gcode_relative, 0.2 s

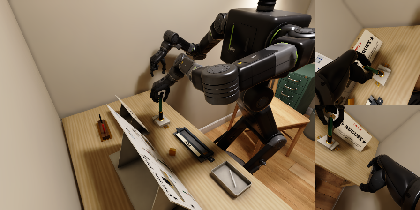R 370 -307 172, 0 0 -100, 95 30 0, 42, tips 15 8 124, 15 85 126, 6 44 74, -10 40 66, -22 39 60. L 418 -52 146, 0 -1 -100, -97 26 0, 19, tips 15 -30 124, 23 -64 125, 7 -64 125, -10 -41 66, -21 -39 60. Base. Camera 596 679 633, -18 -80 -57, -97 23 -3

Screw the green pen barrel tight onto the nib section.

T1 G91 G1 X0.0 Y0.0 Z0.0 A0.0 B0.0 C0.0 S41.9
T2 G91 G1 X-0.1 Y-0.9 Z-0.6 A0.0 B-0.2 C24.1 S18.5
